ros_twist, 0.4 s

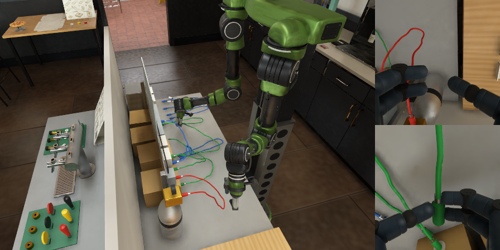R 338 -376 82, 10 -5 -99, 46 89 0, 7, tips 0 -12 126, 12 12 130, -12 13 131. L 303 424 351, 1 -17 -99, 18 97 -16, 23, tips 0 21 130, 12 -19 131, -12 -19 130. Base. Camera 590 912 1229, -17 -73 -66, -97 25 -2

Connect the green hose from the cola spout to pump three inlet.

right_twist: {linear: {x: 0.124, y: -0.022, z: 0.196}, angular: {x: 0.00, y: 0.02, z: 0.95}}
right_gripper: {position: 0.000}
right_thumb: {thumb_x: 0.000, thumb_y: 0.000, thumb_z: 0.000}
right_index: {index_x: 0.000, index_y: 0.000, index_z: 0.000}
right_middle: {middle_x: 0.000, middle_y: 0.000, middle_z: 0.000}
left_twist: {linear: {x: 0.000, y: 0.000, z: 0.000}, angular: {x: 0.00, y: 0.00, z: 0.00}}
left_gripper: {position: 0.023}
left_thumb: {thumb_x: 0.000, thumb_y: 0.000, thumb_z: 0.000}
left_index: {index_x: 0.000, index_y: 0.000, index_z: 0.000}
left_middle: {middle_x: 0.000, middle_y: 0.000, middle_z: 0.000}
cmd_vel: {linear: {x: 0.000, y: 0.000}, angular: {z: 0.000}}
